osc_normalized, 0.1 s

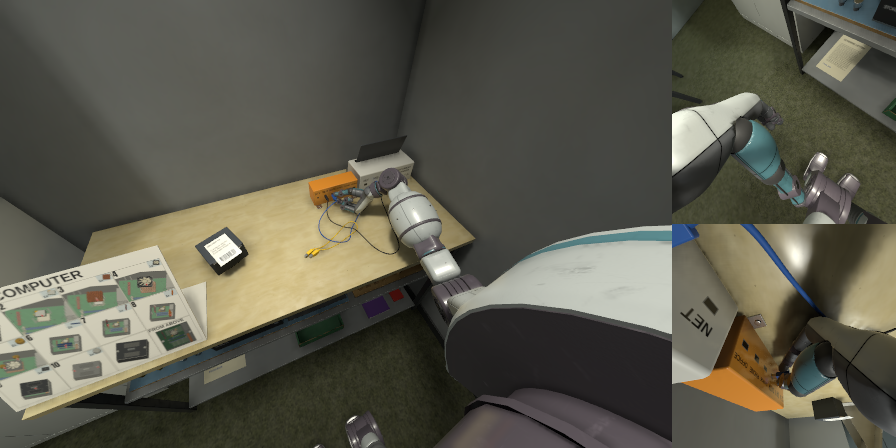R 762 -411 847, 79 61 -7, -24 20 -95, 0, tips 18 47 153, 25 71 156, 9 55 81. L 138 238 651, -18 -44 -88, -40 -79 47, 119, tips 21 14 152, 30 -130 154, 6 -130 154. Base. Head -31 49. Camera 149 -40 1495, 56 -33 -76, -51 -86 0

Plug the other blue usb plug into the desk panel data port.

[0.000, 0.000, 0.000, 0.000, 0.000, 0.000, 1.00, 0.000, 0.000, 0.000, 0.000, 0.000, 0.000, 0.000, 0.000, 0.000, 0.000, 0.000, 0.000, 0.000, 0.000, 0.000, -1.00, 0.000, 0.000, 0.000, 0.000, 0.000, 0.000, 0.000, 0.000, 0.000, 0.000, 0.000, 0.000, 0.000, 0.000]
